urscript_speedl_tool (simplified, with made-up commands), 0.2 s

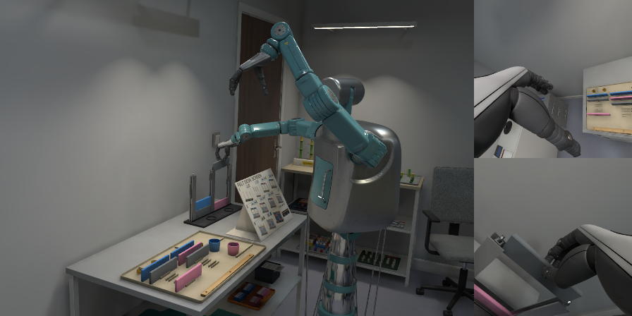R -70 454 2330, -13 98 17, -87 -20 44, 4, tips 17 39 122, 23 58 124, 5 58 123. L 44 44 1483, 0 100 0, 99 0 16, 96, tips 15 12 123, 21 -106 124, 4 -106 125. Base. Camera 750, 1 18 98, 100 -4 0

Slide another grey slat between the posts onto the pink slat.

right: speedl(in_tool([0.014, -0.002, 0.011, 0.00, 0.02, 0.01]), a=5)
right: rq_move(255)
right: set_thumb([0.000, 0.000, 0.000])
right: set_index([0.000, 0.000, 0.000])
right: set_middle([0.000, 0.000, 0.000])
left: speedl(in_tool([0.000, 0.000, 0.000, 0.00, 0.00, 0.00]), a=5)
left: rq_move(0)
left: set_thumb([0.000, 0.000, 0.000])
left: set_index([0.000, 0.000, 0.000])
left: set_middle([0.000, 0.000, 0.000])
set_base([0.000, 0.000, 0.00])
